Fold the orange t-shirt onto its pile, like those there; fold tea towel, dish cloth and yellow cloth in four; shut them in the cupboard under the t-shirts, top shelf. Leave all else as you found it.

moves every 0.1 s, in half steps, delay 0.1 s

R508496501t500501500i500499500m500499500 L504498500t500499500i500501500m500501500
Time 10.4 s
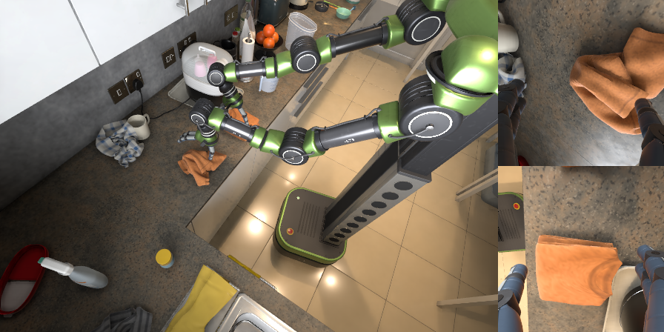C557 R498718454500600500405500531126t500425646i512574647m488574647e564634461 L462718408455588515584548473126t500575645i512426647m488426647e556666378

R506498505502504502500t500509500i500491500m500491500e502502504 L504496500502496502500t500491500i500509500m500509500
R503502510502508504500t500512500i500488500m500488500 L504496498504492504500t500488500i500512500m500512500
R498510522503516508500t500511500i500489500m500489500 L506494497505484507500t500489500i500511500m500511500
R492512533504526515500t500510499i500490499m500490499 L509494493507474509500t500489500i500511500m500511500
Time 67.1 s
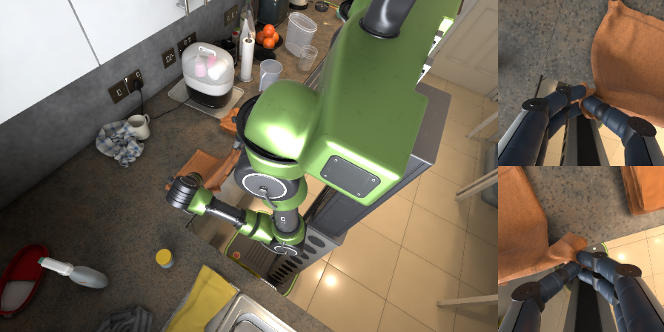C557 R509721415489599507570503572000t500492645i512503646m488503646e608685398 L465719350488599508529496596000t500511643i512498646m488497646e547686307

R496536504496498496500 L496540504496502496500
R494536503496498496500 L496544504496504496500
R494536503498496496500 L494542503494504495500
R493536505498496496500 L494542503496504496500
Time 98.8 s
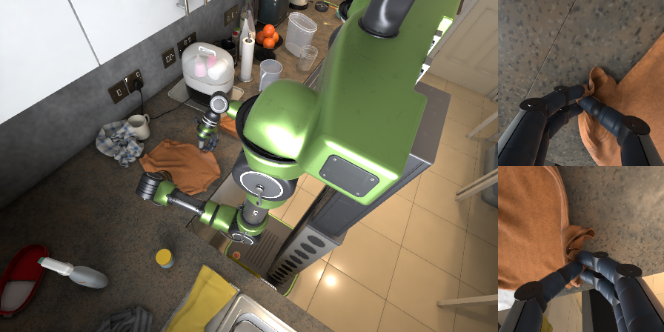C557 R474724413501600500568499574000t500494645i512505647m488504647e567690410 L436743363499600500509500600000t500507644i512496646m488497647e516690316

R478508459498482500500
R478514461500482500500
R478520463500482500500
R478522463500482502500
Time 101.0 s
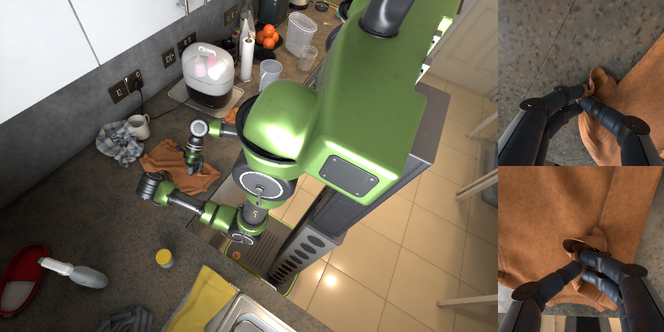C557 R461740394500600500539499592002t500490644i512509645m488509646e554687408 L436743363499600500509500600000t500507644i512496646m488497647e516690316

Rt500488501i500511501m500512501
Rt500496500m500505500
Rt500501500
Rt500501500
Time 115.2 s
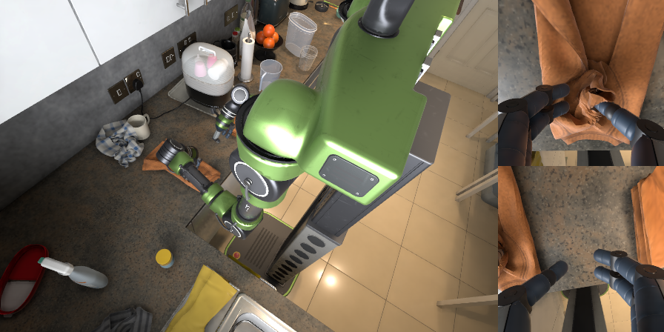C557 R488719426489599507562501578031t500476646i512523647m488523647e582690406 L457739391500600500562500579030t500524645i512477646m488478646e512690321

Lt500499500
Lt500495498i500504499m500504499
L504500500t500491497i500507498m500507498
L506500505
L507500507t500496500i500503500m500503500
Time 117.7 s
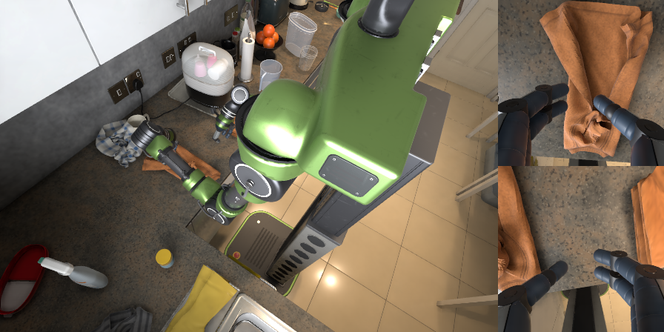C557 R488719426489599507562501578031t500476646i512523647m488523647e582690406 L433720399491599506551499586030t500524646i512477647m488477647e497686330

L420494515503494506500
L420496517504494504500
L422498518504494504500
L426498518506494505500
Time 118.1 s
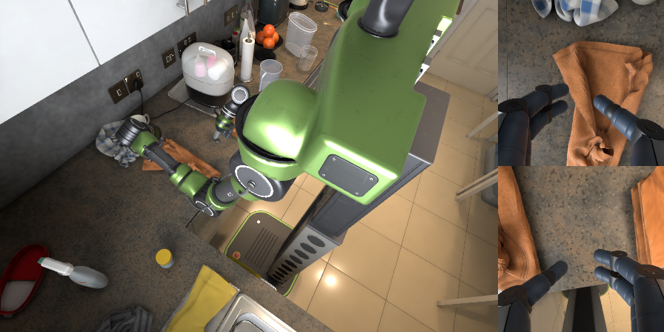C557 R488719426489599507562501578031t500476646i512523647m488523647e582690406 L418720402488599508548499588030t500524646i512477647m488477647e488683335

L438498513504496504500
L455498509504496504500
L477498504
hold
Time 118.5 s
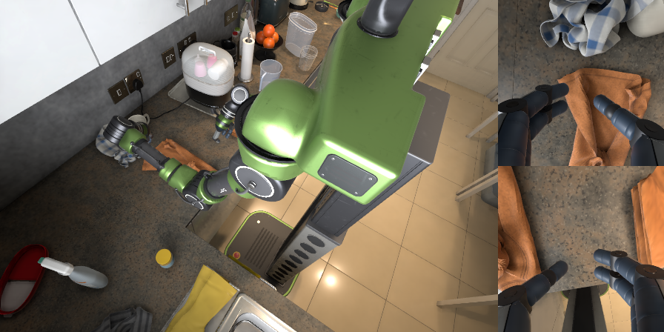C557 R488720426489599507562501578031t500476646i512523647m488523647e583690406 L407720404486599509545498589030t500524646i512477647m488477647e480678338

hold
L502500498
L500506496498496498500
L499514492498490496500
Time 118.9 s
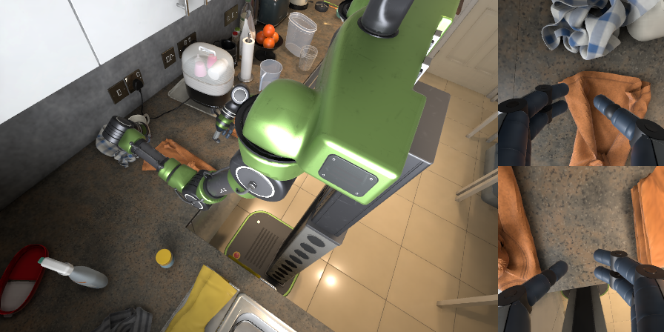C557 R488719426489599507562501578031t500476646i512523647m488523647e583690406 L406720404486598510545498589030t500524646i512477647m488477647e480678338

L498524486497482494500
L498534480495474491500
L498542478495470487500
L497544475495468487500
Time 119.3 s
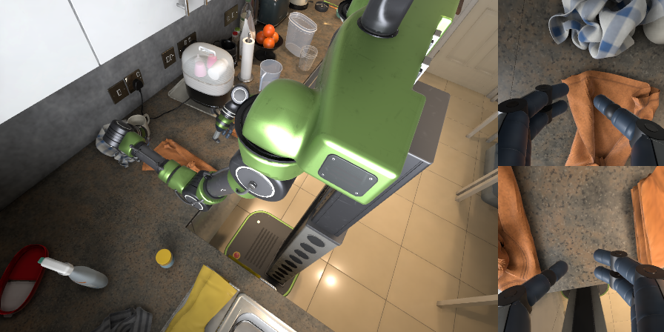C557 R488719426489599507562501578031t500476646i512523647m488523647e582690406 L406725402489599506534498594030t500524646i512477647m488477647e480678338

L496546477495470489500
L496546479495474489500
L498548482495476489500
L498548484497478492500
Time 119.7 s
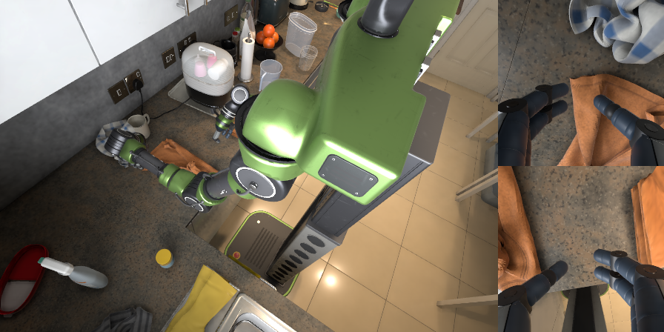C557 R488719426489599507562501578031t500476646i512523647m488523647e583690406 L405733398497600502517499599030t500524646i512477647m488477647e480679337

L499546488496484496500
L501538492
L502526498500498500500
L502518500
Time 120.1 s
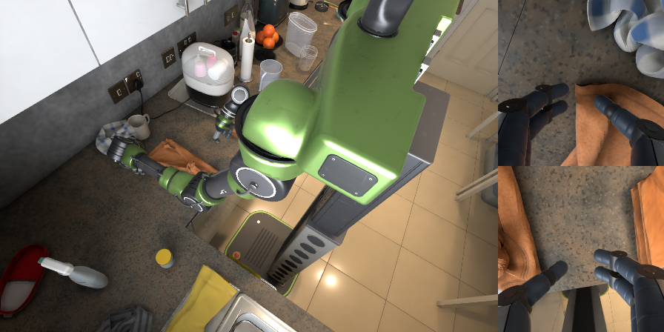C557 R488719426489599507562501578031t500476646i512523647m488523647e583690406 L405741396500600499508501600030t500524646i512477647m488477647e479678337

hold
hold
hold
Lt500496500i500505500m500505500
Lt500495500i500506500
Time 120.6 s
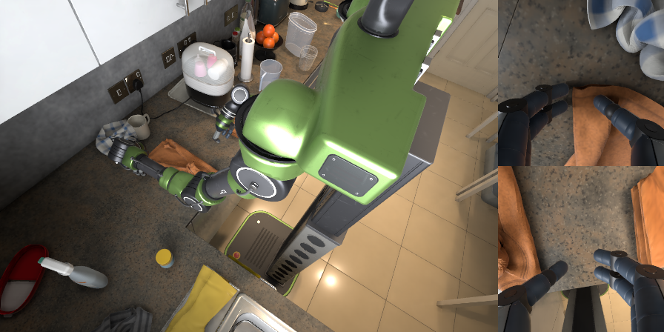C557 R488719426489599507562501578031t500476646i512523647m488523647e583690406 L405743396500600500508500600029t500524646i512477647m488477647e479678337

L504500502t500495500m500505500
Lt500495500i500506500m500505500
L504502504t500495500i500506500m500505500
Lt500495500i500506500m500506500
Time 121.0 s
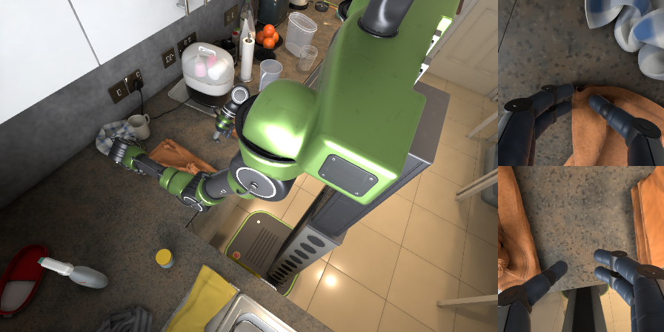C557 R488719426489599507562501578031t500476646i512523647m488523647e582690406 L405743396500600500508500600016t500517645i512484647m488483647e479678337

L502504502t500495500i500506500m500506500
L502504502t500495500i500506500m500506500
L502504502t500496500i500506499m500506499
L502504502t500496500i500506499m500506499
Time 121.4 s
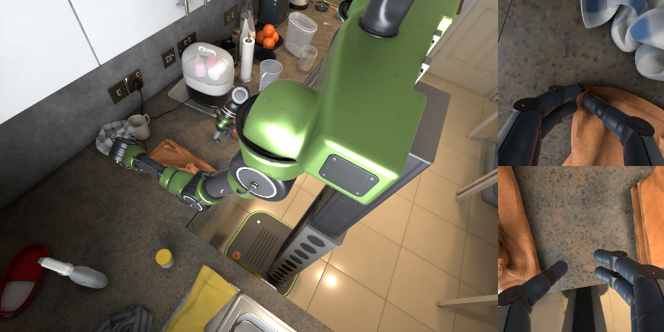C557 R488719426489599507562501578031t500476646i512523647m488523647e582690406 L405743397500600500508500600004t500511645i512491647m488490647e479678337

L502504502t500496501i500506500m500505500
Lt500496500m500505500
L502506500t500501500i500506499m500505500
Lm500507499
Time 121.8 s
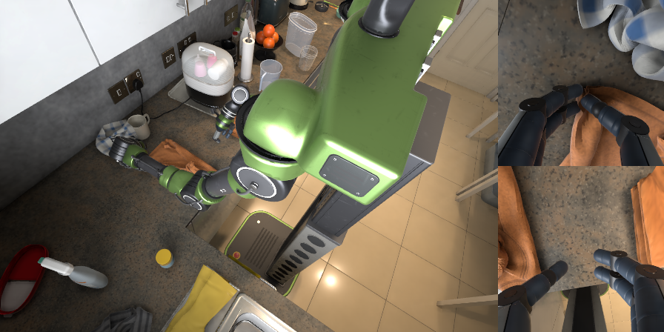C557 R488719426489599507562501578031t500476646i512523647m488523647e582690406 L405743398500600500508500600000t500509646i512494648m488494648e478678338

Lt500488495i500511495m500509496
Lt500478489i500518490m500516491
Lt500470482i500524485m500522486
Li500524486
hold
Lm500521488
L502500498500502500500
L502496500500504502500
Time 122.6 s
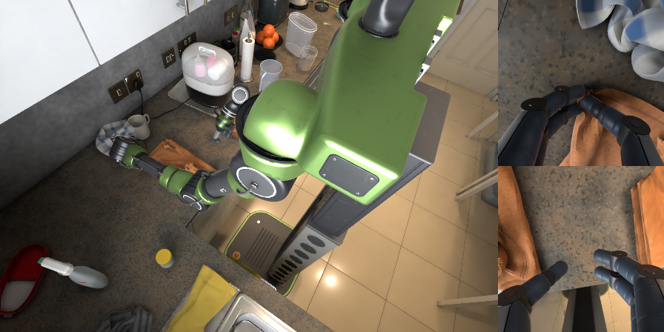C557 R488719426489599507562501578031t500476646i512523647m488523647e582690406 L405743398500600500508500600000t500508645i512496647m488497646e478678338

L500486504500506502500
L497474508502510502500
L497464510502512502500
L497462512502514504500
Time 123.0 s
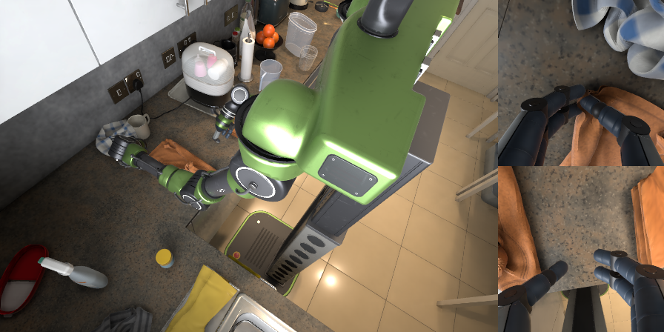C557 R488719426489599507562501578031t500476646i512523647m488523647e582690406 L404742399499600500511500599000t500508645i512496647m488497646e478678338

L500462514502516504500
L502466516502518504500
L504470521502520504500
L506472523502522504500
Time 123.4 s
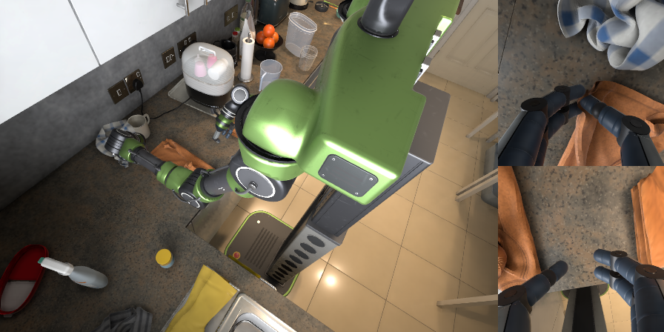C557 R488719426489599507562501578031t500476646i512523647m488523647e583690406 L404735401496600502521499598000t500507645i512496647m488497646e477677339

L506476523502522504500
L506480517502518502500
L505488511
hold
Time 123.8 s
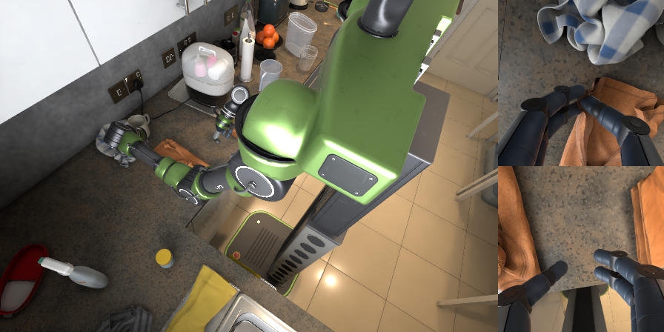C557 R488719426489599507562501578031t500476646i512523647m488523647e583690406 L404731405494600503533499594000t500507645i512496647m488497646e476675341

L502498500500502500500
hold
hold
L502498500
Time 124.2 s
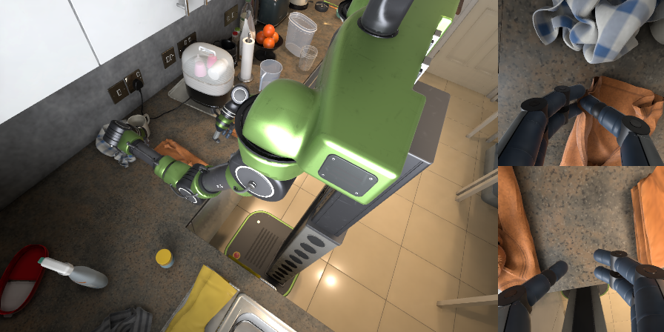C557 R488719426489599507562501578031t500476646i512523647m488523647e583690406 L405731406494600503536499593000t500507645i512496647m488497646e475675342

L504498502
L507500509500504502500
L512502515500508502500
L518504520500510502500
L519506524500510500500
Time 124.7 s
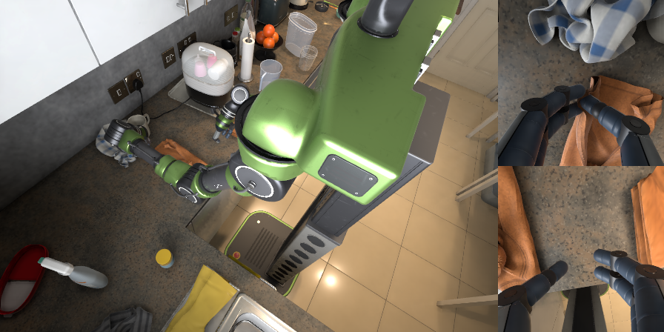C557 R488719426489599507562501578031t500476646i512523647m488523647e583690406 L405731407494600503537499593000t500507645i512496647m488497646e475675342

L519506524500510500500
L517508524500510500500
L518510522500510502500
L516514522500510500500
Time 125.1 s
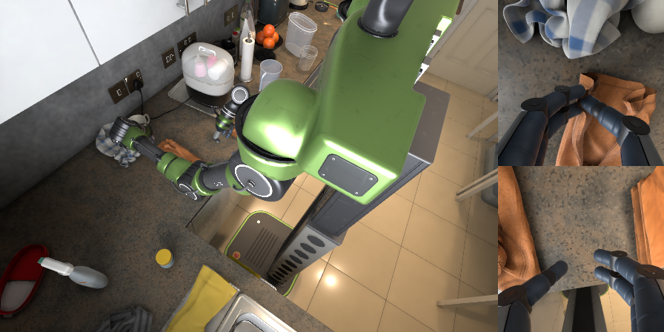C557 R488719426489599507562501578031t500476646i512523647m488523647e583690406 L409732412494600503543499590000t500507644i512496647m488497646e476674345

L516518520500510500500
L514518518500510500500
L513522511500508500500
L508522505
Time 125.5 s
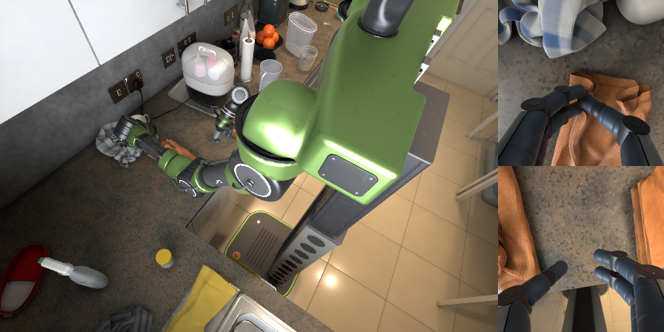C557 R488719426489599507562501578031t500476646i512523647m488523647e583690406 L411735416494600504549500587000t500507644i512496647m488497646e475673347

L504524498
L500520496
L501516494
hold
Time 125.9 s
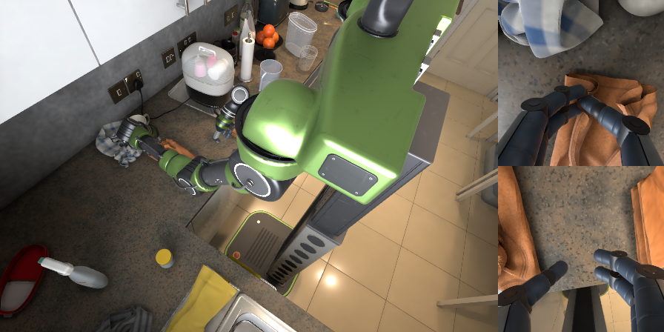C557 R488719426489599507562501578031t500476646i512523647m488523647e583690406 L412740416494600504550500586000t500507644i512496647m488497646e475672347

hold
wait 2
L500498498
L499498494
L495498489
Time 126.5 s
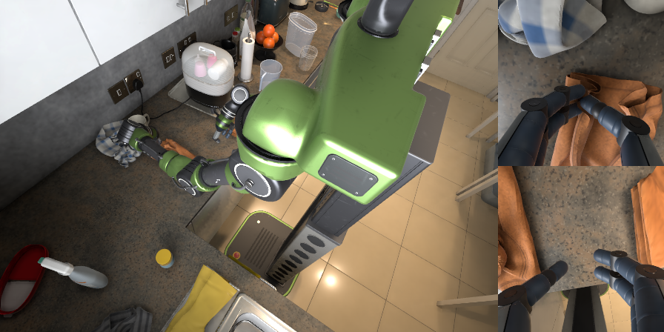C557 R488719426489599507562501578031t500476646i512523647m488523647e583690406 L412741416494600504550500586000t500507644i512496647m488497646e475673347

L493498487
L494500485
L494500485
L495498487
